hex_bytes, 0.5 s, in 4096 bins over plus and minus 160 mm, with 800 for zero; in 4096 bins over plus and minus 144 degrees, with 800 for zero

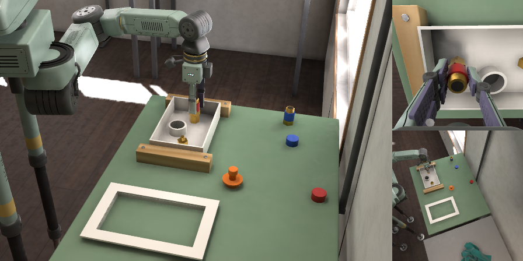R 3 762 1248, 0 100 0, -25 0 -97, 29. Base. Camera 827, 1 57 83, 100 -1 0

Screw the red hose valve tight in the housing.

7FF7FD8048007FE82DFED800800800
